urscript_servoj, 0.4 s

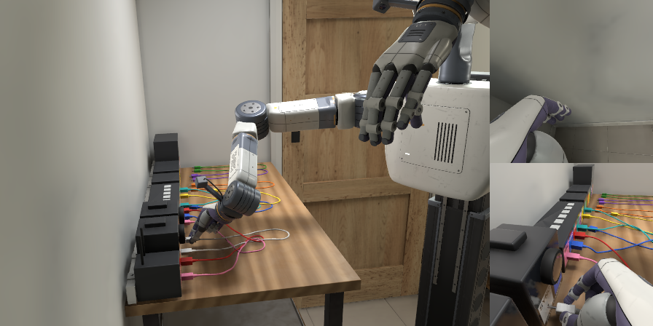R joints 85 45 -111 92 -129 103 9, 577 -411 40, 50 -35 -80, -57 -82 0, 1, tips 13 35 124, 17 57 126, 6 45 63, -10 43 56, -22 42 51. L joints 111 35 -71 85 76 -98 47, 601 171 433, 0 0 -100, -100 0 0, 96, tips 15 12 123, 21 -106 124, 4 -106 125, -13 -107 122, -28 -104 102. Torso joints 695. Base. Camera 1104 463 551, -61 -74 -29, -77 64 -2
servoj([1.4921, 0.7926, -1.9385, 1.6001, -2.2511, 1.8023, 0.1627]) # right
rq_move(251) # right
set_thumb([0.013, 0.035, 0.124]) # right
set_index([0.017, 0.057, 0.126]) # right
set_middle([0.006, 0.045, 0.063]) # right
set_ring([-0.010, 0.043, 0.056]) # right
set_little([-0.022, 0.042, 0.051]) # right
servoj([1.9434, 0.6098, -1.2452, 1.4835, 1.3321, -1.7129, 0.8206]) # left
rq_move(0) # left
set_thumb([0.015, 0.012, 0.123]) # left
set_index([0.021, -0.106, 0.124]) # left
set_middle([0.004, -0.106, 0.125]) # left
set_ring([-0.013, -0.107, 0.122]) # left
set_little([-0.028, -0.104, 0.102]) # left
set_torso([0.695])
set_base([0.000, 0.000, 0.0000])

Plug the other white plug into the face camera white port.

servoj([1.4924, 0.7930, -1.9382, 1.5990, -2.2524, 1.8010, 0.1621]) # right
rq_move(254) # right
set_thumb([0.018, 0.054, 0.117]) # right
set_index([0.019, 0.037, 0.117]) # right
set_ring([-0.010, 0.044, 0.055]) # right
